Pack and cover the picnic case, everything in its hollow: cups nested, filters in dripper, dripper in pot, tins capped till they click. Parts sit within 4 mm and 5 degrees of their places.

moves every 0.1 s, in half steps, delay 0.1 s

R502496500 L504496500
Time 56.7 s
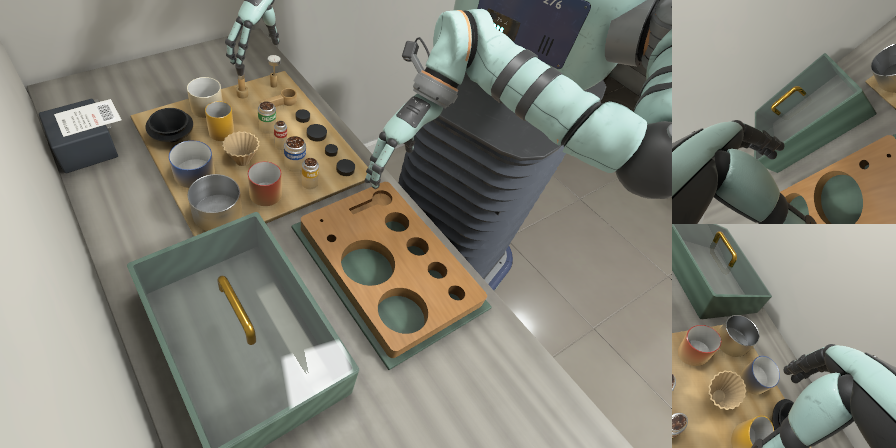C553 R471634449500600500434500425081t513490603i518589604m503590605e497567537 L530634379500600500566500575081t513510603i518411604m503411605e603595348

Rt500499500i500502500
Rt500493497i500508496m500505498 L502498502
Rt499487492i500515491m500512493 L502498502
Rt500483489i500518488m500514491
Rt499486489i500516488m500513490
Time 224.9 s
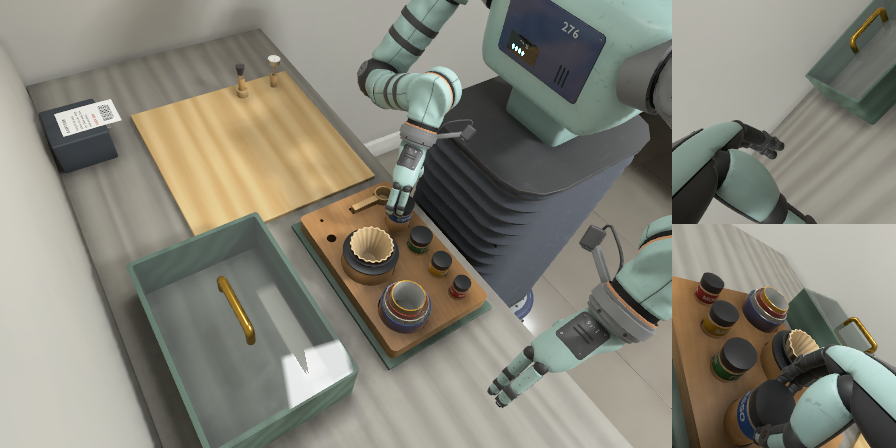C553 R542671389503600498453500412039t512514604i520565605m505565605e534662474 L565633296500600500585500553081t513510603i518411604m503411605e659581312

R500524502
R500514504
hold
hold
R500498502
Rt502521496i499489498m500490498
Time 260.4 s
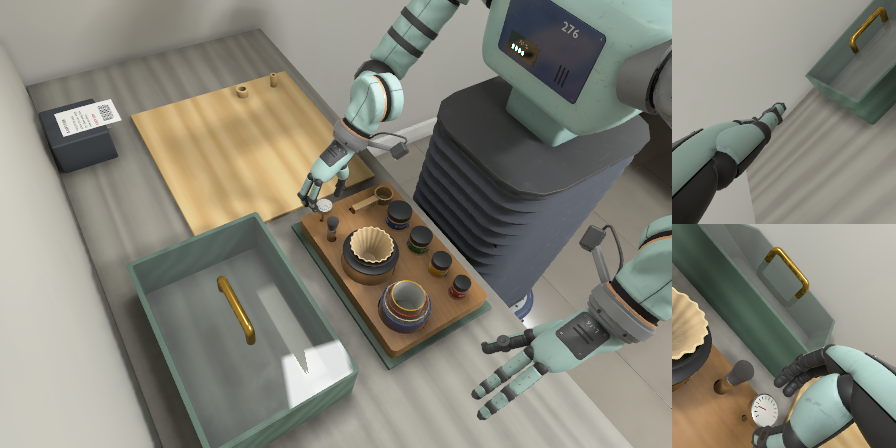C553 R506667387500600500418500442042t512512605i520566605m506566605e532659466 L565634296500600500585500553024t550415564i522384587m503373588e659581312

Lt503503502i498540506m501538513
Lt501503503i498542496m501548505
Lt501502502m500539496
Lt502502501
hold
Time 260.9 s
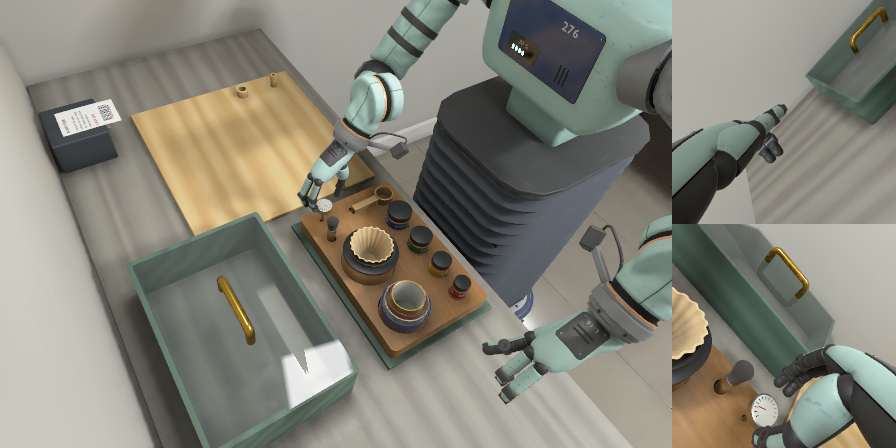C553 R506667387500600500418500442042t512512605i520566605m506566605e532659466 L565634296500600500585500553000t552418567i519432589m504427595e659581312

Lm500502499
R500494502e492496499 L497496504t502502500
R500476502e481488494 L477500513t501501500
R500460504e476482489 L454504522499500504500
R497460508e485486490 L429508531499500508500
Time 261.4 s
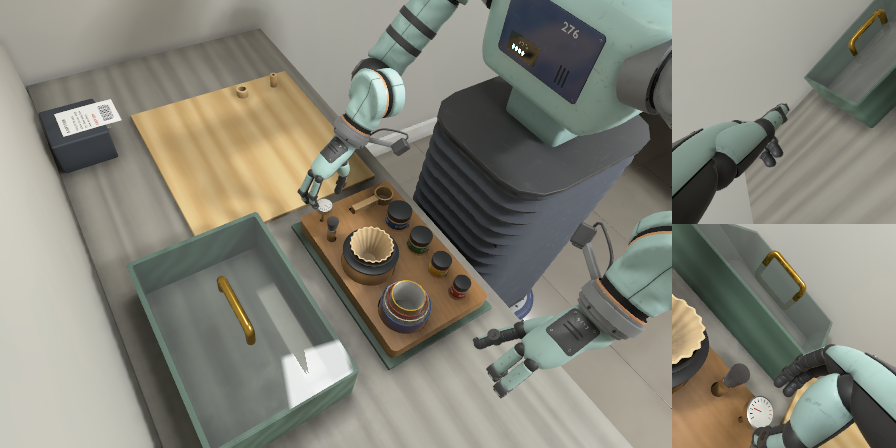C553 R506663387500600500418500442041t512512605i520566605m506566605e529657465 L560634299499600500585501553000t554420567i519432588m504429594e654586310

R492464519e492494497 L412510539499500510500
R481468545500496500500e491498521 L404512542497502512500
R468472568500492500500e484500546 L403512544496502515500
R462478583500488500500 L403512544496500515500
R459482592502486502500 L403512544498500514500
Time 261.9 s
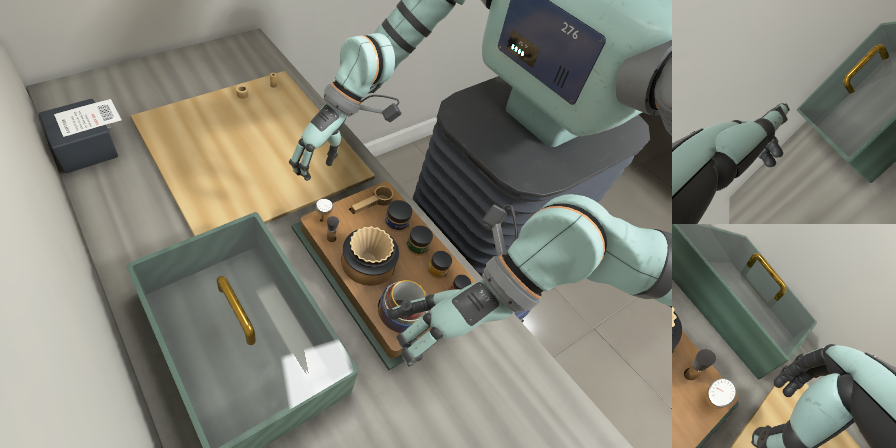C553 R499655401500600499422500438041t512512605i520566605m506566605e525656475 L533639309488599499584511553000t554420567i519432588m504429594e631603306

R457484594502486500500 L403512544498502516500
R457488594500488500500 L402512542498502516500
R457488594500488500500 L404516540498500514500
R458488588502488500500 L404516542496500515500
R466490571502492500500e504490552 L404518542496502515500
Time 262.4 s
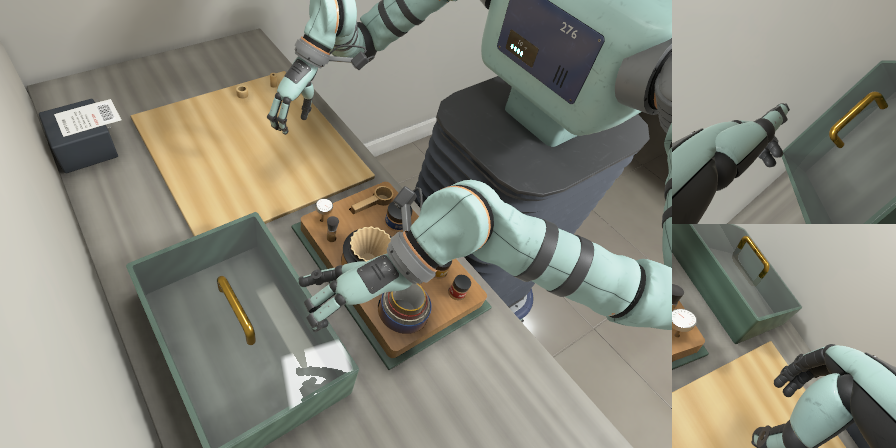C553 R487652426500600500430500428041t512512605i520566605m506566605e523653498 L505643320476597497583522552000t554420567i519432588m504429594e607615313

R478492549e508496531 L406522540498502514500
R491494525 L410528537498500514500
L418534534497500512500
R502498500 L441534525
L467530514
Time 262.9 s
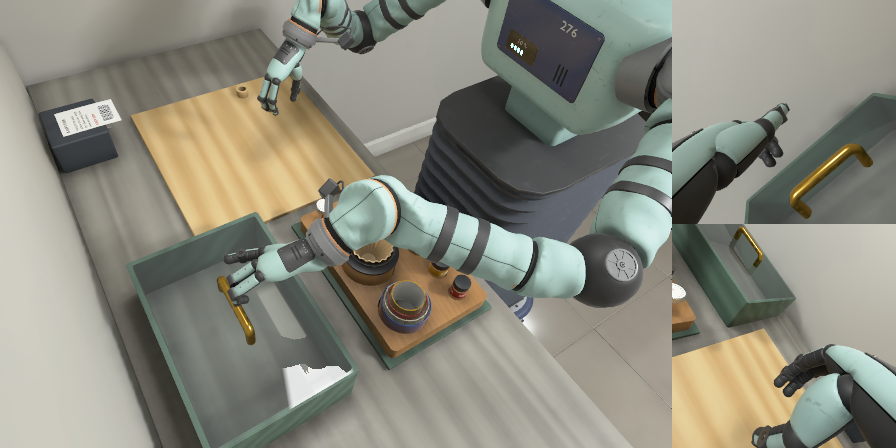C553 R484652433500600500431500427041t512512605i520566605m506566605e524652503 L481652330467594496581530551000t554420567i519432588m504429594e588621327

L489516505
L500504500
hold
hold
hold
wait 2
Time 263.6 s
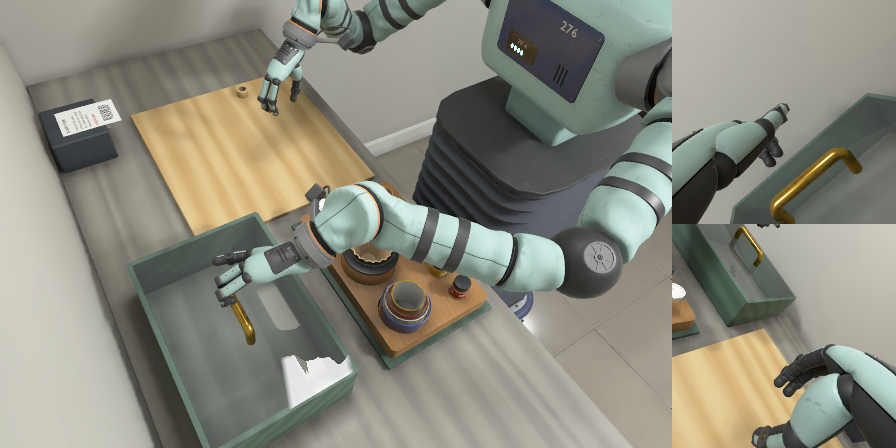C553 R484652433500600500431500427041t512512605i520566605m506566605e524652503 L479654330466594496581531550000t554420567i519432588m504429594e586622328

R504496500 L504496498
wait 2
R502498500
hold
L498504502
L493518505
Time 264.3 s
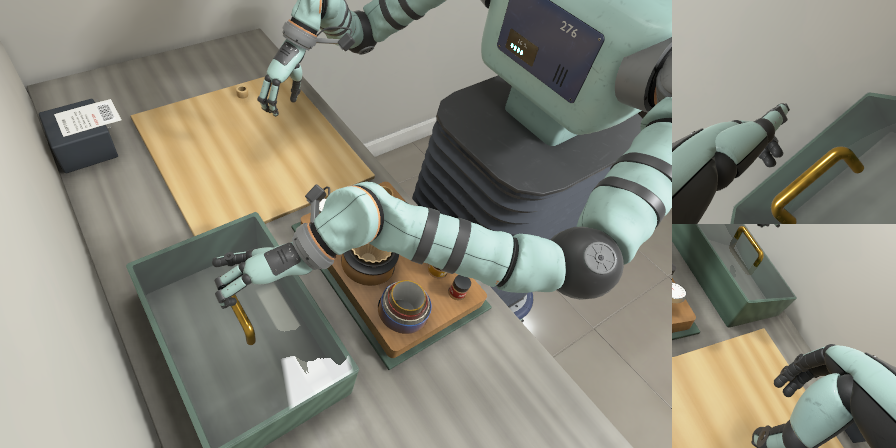C553 R484652433500600501431500427041t512512605i520566605m506566605e524652503 L479655330466594496581531550000t554420567i519432588m504429594e586622329

L486530504
L486536502
R502496500 L488538499
L490536499e484506518
L498532502e490506513
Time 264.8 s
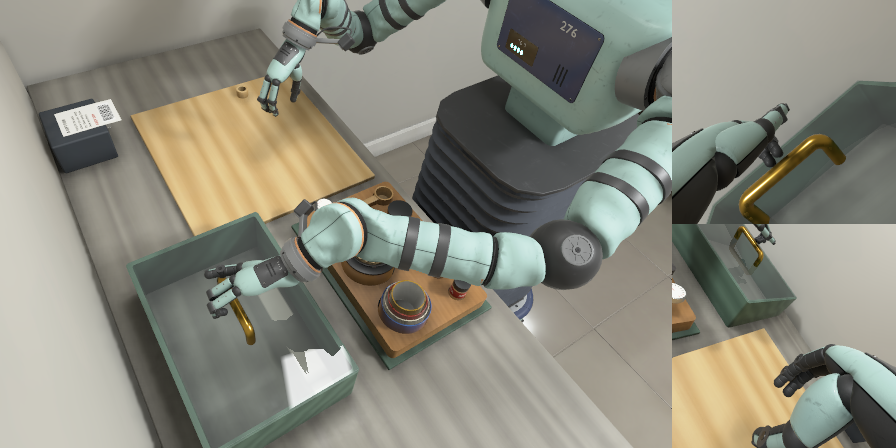C553 R484652433500600501431500427041t512512605i520566605m506566605e524652502 L475665330467594496581531550000t554420567i519432588m504429594e582625334

L507528507
L509520507
L507508505
hold
hold
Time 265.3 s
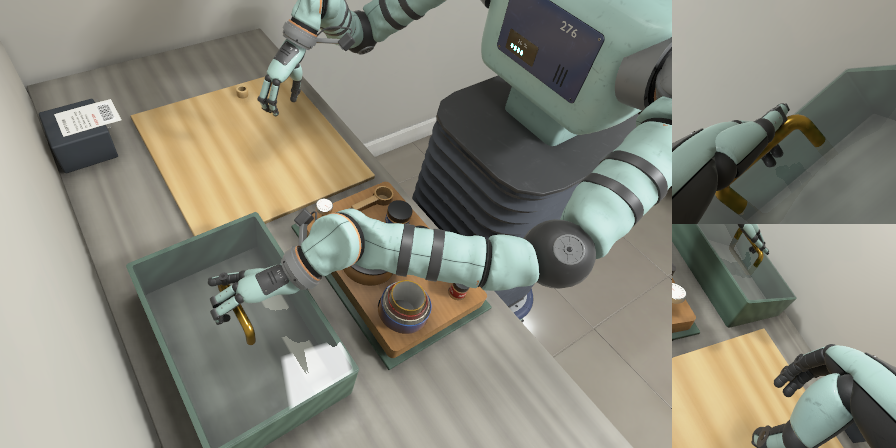C553 R484652433500600500431500427041t512512605i520566605m506566605e524652503 L475670332466594496581531550000t554420567i519432588m504429594e583627335

Li500511494m500512493
hold
Li500510494m500512493
Li500509492m500510492
Li500508492m500509491
Li500507492m500508491
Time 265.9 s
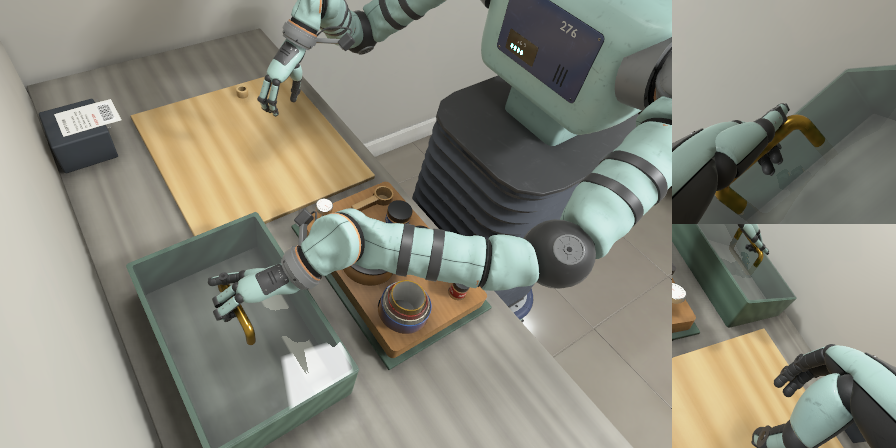C553 R484652433500600500431500427041t512512605i520566605m506566605e524652502 L475670332466594496581531550000t554420567i519447579m504445583e583627335

Li500500501m500506491
Lm500506490
Lm500506490
Lm500506490
Li499501498m500500499
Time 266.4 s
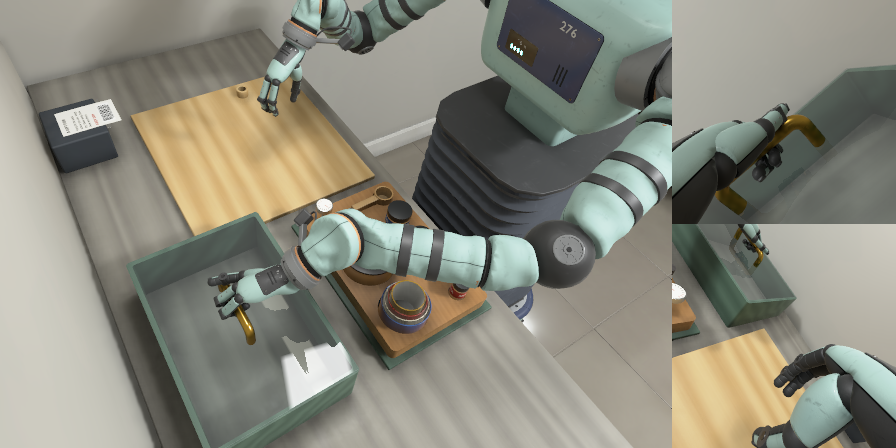C553 R484652433500600500431500427041t512512605i520566605m506566605e524652503 L475670332467594496581531550000t554420567i519448578m504455568e583627335

Lt498499500i499502497m500500499
Lt497499500i500503496m500501498
Lt496498500i500504495m500501496
Lt495498499i500504494m500501495
Lt496498499i500504494m500501495
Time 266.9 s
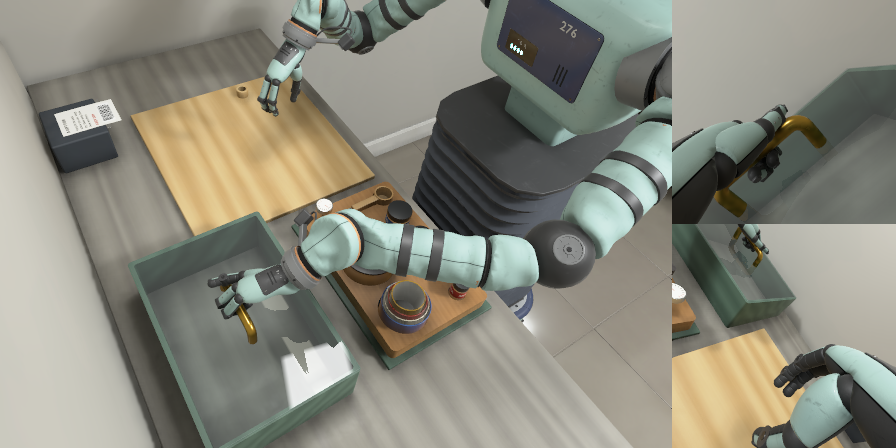C553 R484652433500600500431500427041t512512605i520566605m506566605e524652503 L475671332467594496581531550000t551418567i518452573m504456564e582627335

Lt496498499i500503495m500501495
L502496500i500503495m500500495
L500496498t498499500i500502495m500500495
L498494498i500502495m500500495
L498494496t499500500i500502495m500500496
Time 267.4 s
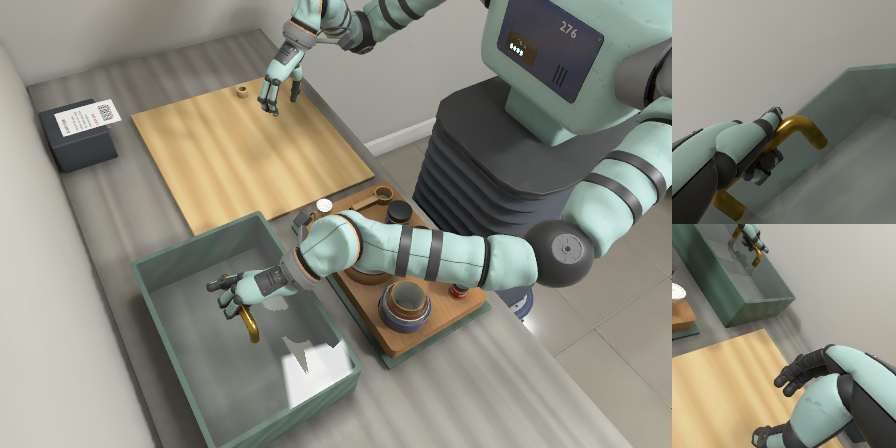C553 R484652433500600500431500427041t512512605i520566605m506566605e524652503 L475671331467594496581531550000t547416566i519457566m504457557e582627335

L496494497i500501495m500499496
L496494497i500501495m500499496
L498494496i500501495m500499496
L498494496i500501495m500499496
L498494496i501500495m500499496
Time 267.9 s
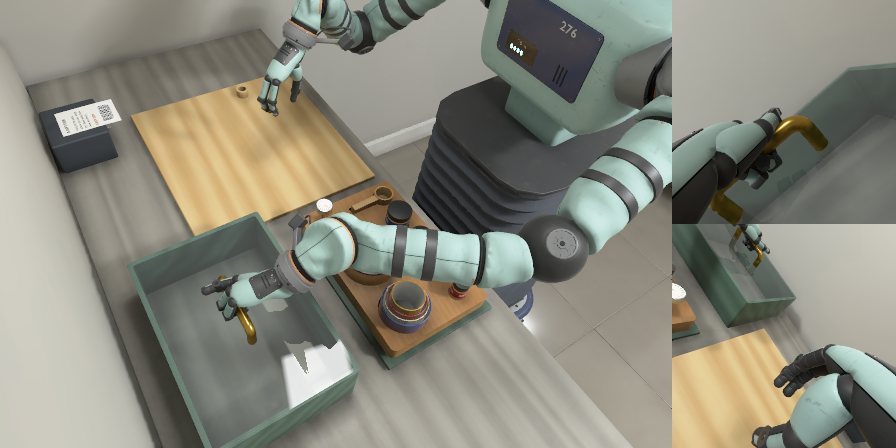C553 R484652433500600500431500427041t512512605i520566605m506566605e524652503 L473671330466594496581531550000t546416565i518460560m504459553e580626337

L498494498i501500495m500499496
L500494500i500500495m500499496
L500488500i500500495m500499496
L502476502m500499496
L504466501i500499495m500498496
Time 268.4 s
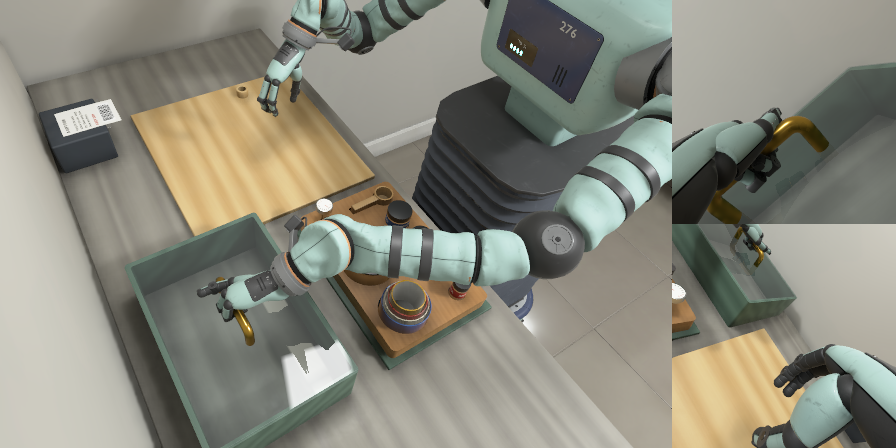C553 R484652433500600501431500427041t512512605i520566605m506566605e524652503 L471671329466594496581531550000t546416565i519462555m504460550e579625337

L506462501i500499496m500498496
L506458501t502501501i500499496m500498496
L504460501t505502501i500499496m500498496
L504470501t507503501i500499496m500498496
Lt506503501i501499496
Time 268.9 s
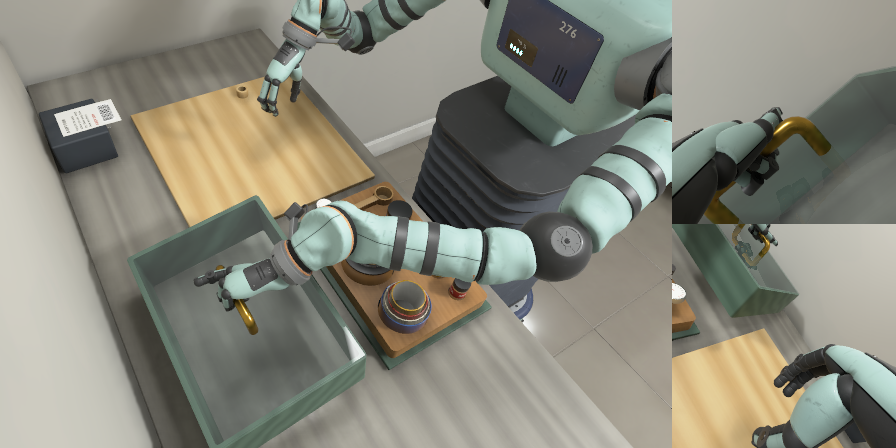C553 R484652433500600501431500427041t512512605i520566605m506566605e524652503 L471663330466594496580531550000t549417566i519463551m504462546e580623335

L504490501
hold
Li500498497
L504492501500500498500
L506488501
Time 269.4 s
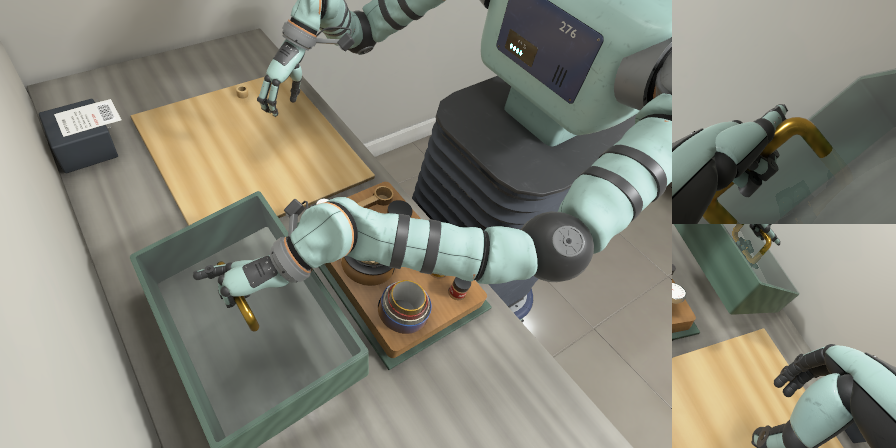C553 R484652433500600501431500427041t512512605i520566605m506566605e524652503 L472662330466594496581531550000t553419566i519464549m504462545e580623335

L513472506
L524454511
L543442525498498500500e526494469
L561436539498498502500e538498463
L574438543498500502500e542504467
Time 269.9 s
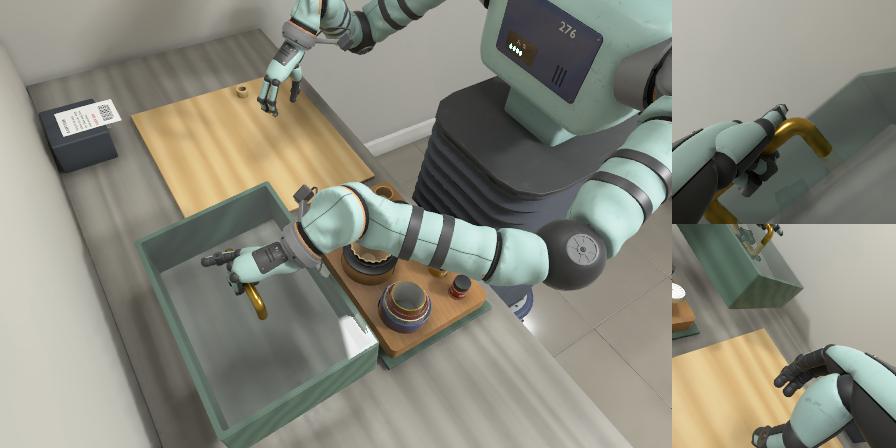C553 R484652433500600500431500427041t512512605i520566605m506566605e524653503 L478653334465594495580532551000t553419567i519464549m504462545e586623328

L578442547498500502500e541506473
L581450551500500502500e536506478
L581454553500500500500e532506482
L581456551498500500500e529508486
L583460552498500502500e525510491
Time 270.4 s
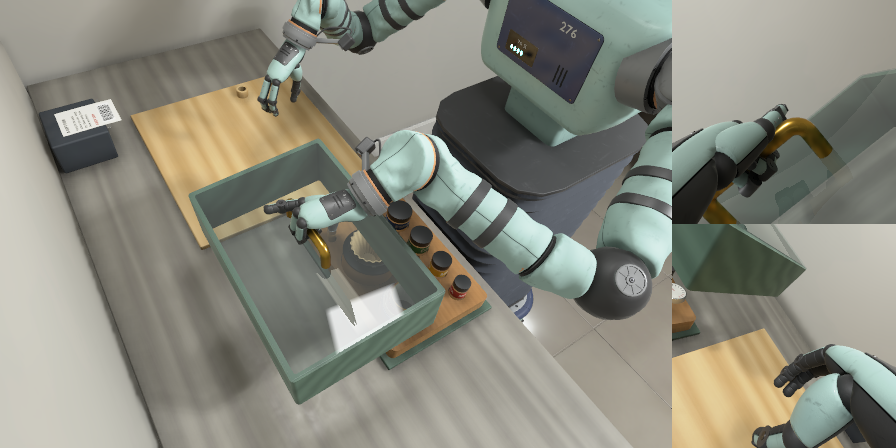C553 R484652433500600500431500427041t512512605i520566605m506566605e524652503 L499640347461592493578537550000t553419566i519464549m504462545e598626322

L585466554498500502500e522516495
L585474552498500500500e518520500
L581490551498498500500e515526504
L572504546498498500500e515532508
L557522537e520536512
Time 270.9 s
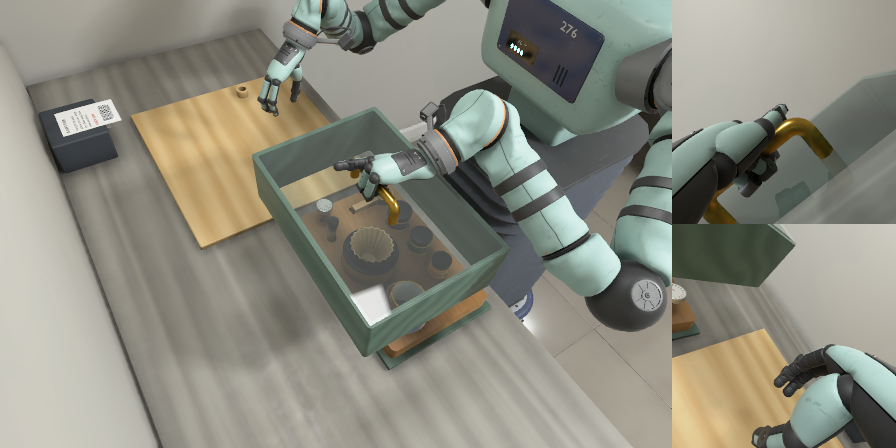C553 R484652433500600500431500427041t512512605i520566605m506566605e524653502 L522635361457590492577541549000t553419566i519464548m504462545e604633322

L544540527500500498500e526534511
L528560517e531528504
L517570510e530520500
L509562505e524514501
L504544501e516508500
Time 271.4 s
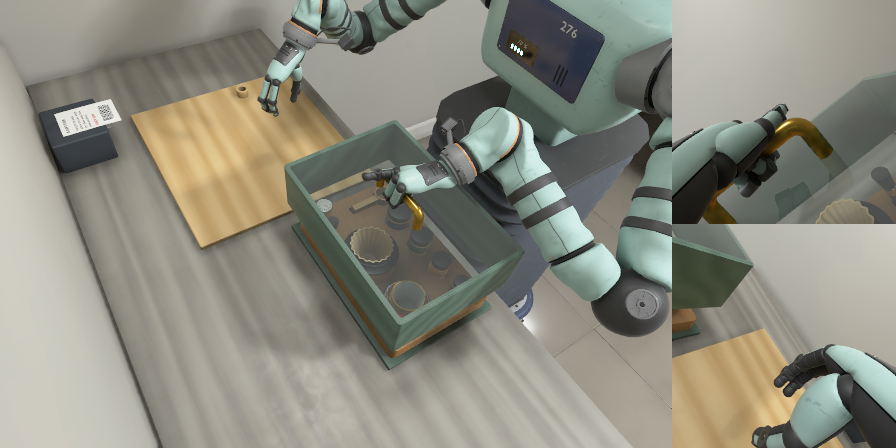C553 R484652433500600501431500427041t512512605i520566605m506566605e524652502 L530651366457590491577541549000t553419566i519464548m504462545e612640324

L504520501e508502497
L504500501e502498498
Le498498498
hold
L504494501
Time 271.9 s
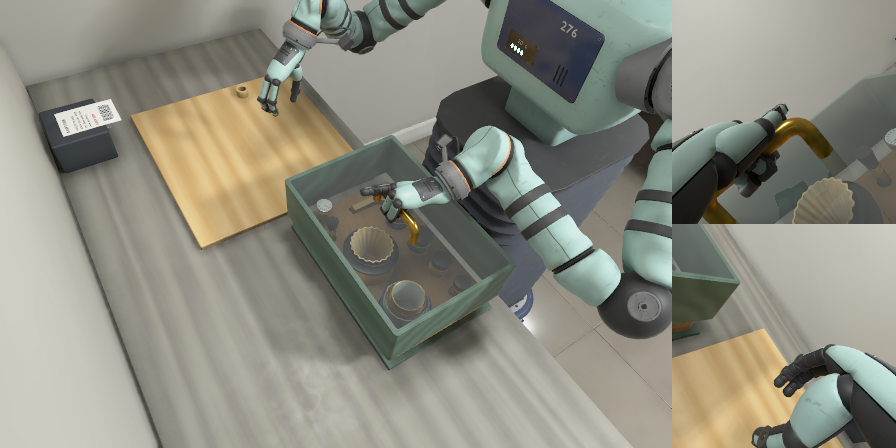C553 R484652433500600501431500427041t512512605i520566605m506566605e524653502 L530656366457590492577541549000t553419566i519464548m504462545e613641324

L504498503
L507502505
L509504505502498500500
L509504505
L506506503
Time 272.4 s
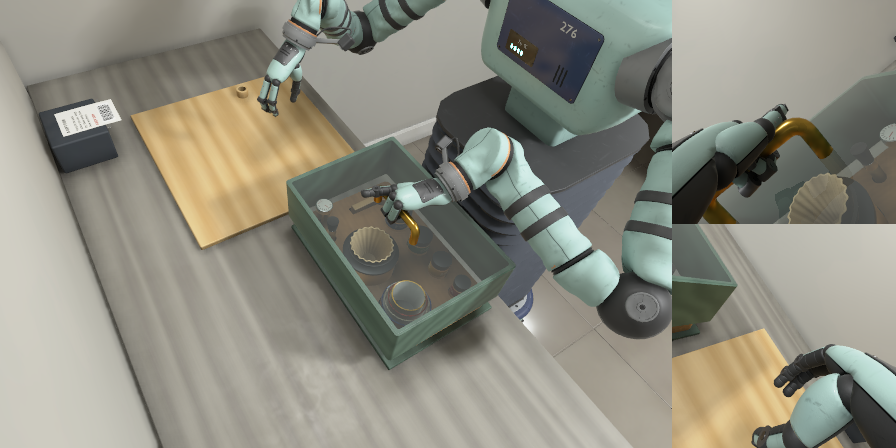C553 R484652433500600501431500427041t512512605i520566605m506566605e524653502 L531659367457590492576541550000t553419566i519464548m504462545e614642325

L504508501
L506506501
L511504505
L513500506
L515496508
